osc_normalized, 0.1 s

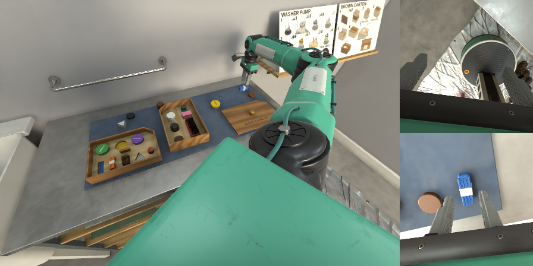R 413 -870 68, 0 -1 -100, 83 -55 0, 36. L 447 306 345, 0 0 -100, 0 -100 0, 110. Base. Head -50 50. Camera 90 -70 565, 42 -48 -77, -76 -64 -1

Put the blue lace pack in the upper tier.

[-0.004, 0.000, -0.052, 0.002, -0.002, 0.015, 0.34, 0.000, 0.000, 0.000, 0.000, 0.000, 0.000, -1.00, 0.000, 0.000, 0.000, 0.000, 0.000]
